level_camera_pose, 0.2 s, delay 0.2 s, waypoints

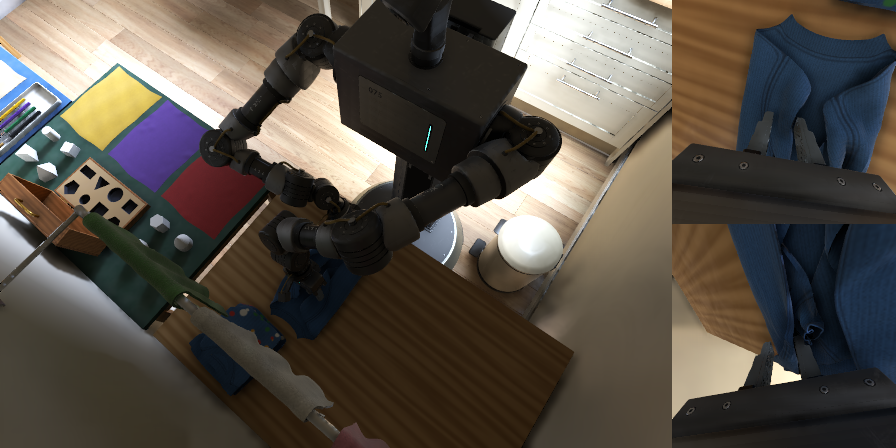R 4 1137 404, 55 74 -38, -58 67 46, 30. L -150 1134 246, 18 95 -27, -77 31 57, 30. Base. Camera 1949, -7 93 37, 100 8 0
R501784351555574462442567546030 L463784311518595473423531557030 B500500500

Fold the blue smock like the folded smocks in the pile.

R498784353555574462442567546030 L461783313515596475423527558030
